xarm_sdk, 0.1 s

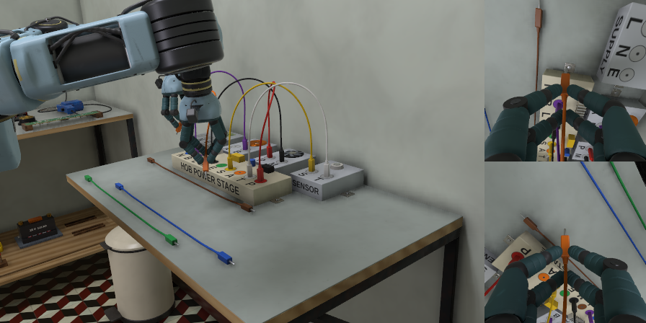R 468 -124 920, 8 6 -99, -76 65 -2, 6, tips 18 -11 130, 19 11 130, -19 5 128, -19 -5 128. L 582 187 922, 0 -11 -99, 99 16 -1, 4, tips 18 9 129, 19 -11 130, -19 -4 128, -19 5 128. Base. Camera -4 -941 1199, 54 78 -30, 81 -58 -7
right.set_servo_cartesian([467.9, -124.0, 919.9, -178.8, 6.0, -130.7])
right.set_gripper_position(43)
right.move_thumb(18.4, -10.8, 130.0)
right.move_index(18.6, 11.0, 130.3)
right.move_middle(-18.6, 5.3, 128.5)
right.move_ring(-18.6, -5.3, 128.4)
left.set_servo_cartesian([582.3, 187.3, 921.5, -179.2, 6.4, 99.1])
left.set_gripper_position(32)
left.move_thumb(18.5, 9.4, 129.1)
left.move_index(18.6, -11.1, 130.4)
left.move_middle(-18.6, -4.3, 128.2)
left.move_ring(-18.6, 4.9, 128.2)
base.move(0.0, 0.0, 0.0)

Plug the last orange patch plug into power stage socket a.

right.set_servo_cartesian([476.9, -109.1, 924.4, -179.9, 13.4, -140.4])
right.set_gripper_position(0)
right.move_thumb(18.4, 3.9, 123.2)
right.move_index(18.6, -11.9, 118.3)
right.move_middle(-18.6, -11.2, 118.8)
right.move_ring(-18.6, 11.2, 118.7)
left.set_servo_cartesian([608.9, 179.5, 926.8, -179.5, 14.0, 103.4])
left.set_gripper_position(0)
left.move_thumb(18.5, -19.2, 110.6)
left.move_index(18.6, 32.8, 92.4)
left.move_middle(-18.6, 31.7, 95.8)
left.move_ring(-18.6, -31.3, 95.8)
base.move(-0.1, 0.0, 0.0)
